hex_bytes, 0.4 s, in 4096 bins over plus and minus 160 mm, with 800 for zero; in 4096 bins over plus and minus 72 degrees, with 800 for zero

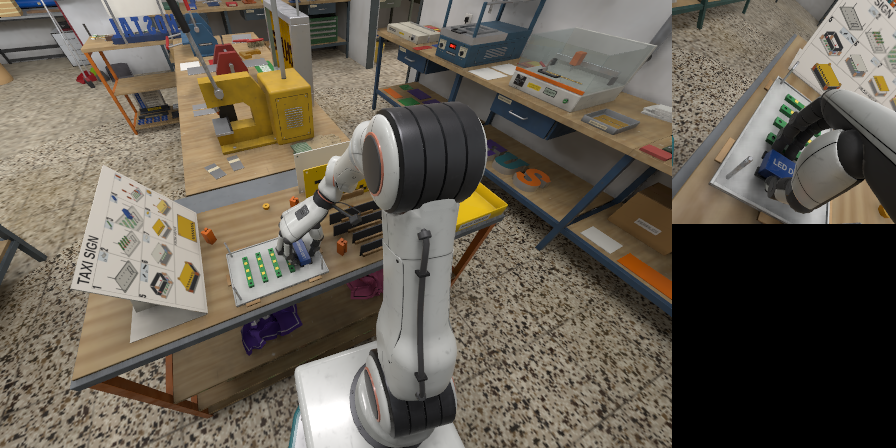R -103 667 462, -3 100 -1, -92 -3 -40, 33, tips 22 38 177, 34 92 179, 9 93 178, -14 60 79, -31 60 72. Base. Head -17 48. Camera 712, 0 75 66, 100 0 0

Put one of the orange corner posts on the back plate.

800800800800800800B007FE7E17FF80185D8028008428028037E08928087CE870800800800800800
